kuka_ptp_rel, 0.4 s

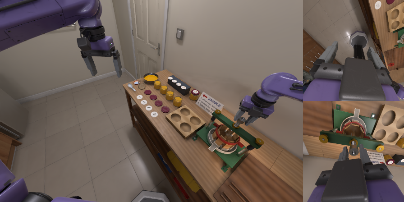R joints 157 54 17 102 -34 -88 -105, 482 -390 272, 0 0 -100, 48 88 0, 36. L joints 152 34 48 82 -1 -122 75, 494 228 482, 0 0 -100, 0 -100 0, 94. Torso joints 811. Base. Camera 131 9 709, 70 8 -71, 11 -99 0

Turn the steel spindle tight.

R: PTP_REL {A1 1.13, A2 -2.57, A3 -2.65, A4 -0.03, A5 1.70, A6 2.27, A7 9.82}
R: GRIP(24.1)
